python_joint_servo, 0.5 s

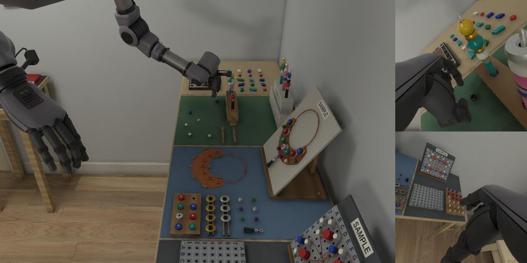R joints -17 71 133 38 -62 46, 431 -399 373, 0 0 -100, 100 0 0, 96, tips 15 -12 123, 26 105 124, 5 106 125, -16 106 122, -40 102 103. L joints -4 17 71 -20 -81 115, 306 518 41, -1 3 -100, 34 -94 -3, 13, tips 16 -27 108, 23 -66 110, 5 -43 74, -11 -40 66, -27 -38 59. Torso joints 783. Base. Camera 942 -742 777, -42 72 -55, 87 49 -1
right.servo_j([-0.303, 1.233, 2.316, 0.670, -1.085, 0.808])
right.gripper.move(0.096)
right.move_thumb(0.015, -0.012, 0.123)
right.move_index(0.026, 0.105, 0.124)
right.move_middle(0.005, 0.106, 0.125)
right.move_ring(-0.016, 0.106, 0.122)
right.move_little(-0.040, 0.102, 0.103)
left.servo_j([-0.070, 0.290, 1.233, -0.345, -1.411, 2.009])
left.gripper.move(0.013)
left.move_thumb(0.016, -0.027, 0.108)
left.move_index(0.023, -0.066, 0.110)
left.move_middle(0.005, -0.043, 0.074)
left.move_ring(-0.011, -0.040, 0.066)
left.move_little(-0.027, -0.038, 0.059)
torso.move(0.783)
base.move(0.000, 0.000, 0.000)

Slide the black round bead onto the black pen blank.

right.servo_j([-0.303, 1.233, 2.316, 0.672, -1.085, 0.808])
left.servo_j([-0.055, 0.289, 1.207, -0.351, -1.396, 2.011])
left.move_thumb(0.015, -0.026, 0.108)
left.move_index(0.022, -0.066, 0.110)
left.move_middle(0.005, -0.043, 0.073)
left.move_ring(-0.011, -0.040, 0.065)
